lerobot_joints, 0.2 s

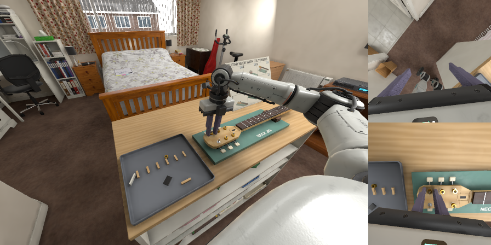R joints 75 69 -69 102 -94 98 45, 440 -388 65, 0 0 -100, -25 -97 0, 25. L joints 122 59 -104 99 -72 101 -93, 440 322 202, 0 0 -100, 74 -68 0, 128. Torso joints 365. Base. Camera 143 -47 466, 66 -42 -62, -54 -84 0
{"right_j1.pos": 74.8, "right_j2.pos": 69.2, "right_j3.pos": -68.7, "right_j4.pos": 101.6, "right_j5.pos": -93.9, "right_j6.pos": 97.9, "right_j7.pos": 45.3, "right_grip.pos": 19, "left_j1.pos": 121.9, "left_j2.pos": 58.7, "left_j3.pos": -104.2, "left_j4.pos": 99.0, "left_j5.pos": -71.6, "left_j6.pos": 100.7, "left_j7.pos": -92.5, "left_grip.pos": 100, "t1.pos": 365.3, "forward.pos": 0.0, "left.pos": 0.0, "turn_left.pos": 0.0}

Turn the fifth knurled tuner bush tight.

{"right_j1.pos": 75.0, "right_j2.pos": 69.2, "right_j3.pos": -69.1, "right_j4.pos": 101.5, "right_j5.pos": -93.8, "right_j6.pos": 97.6, "right_j7.pos": 16.2, "right_grip.pos": 19, "left_j1.pos": 121.8, "left_j2.pos": 58.8, "left_j3.pos": -104.3, "left_j4.pos": 99.1, "left_j5.pos": -71.7, "left_j6.pos": 100.6, "left_j7.pos": -92.5, "left_grip.pos": 100, "t1.pos": 366.2, "forward.pos": 0.0, "left.pos": 0.0, "turn_left.pos": 0.0}
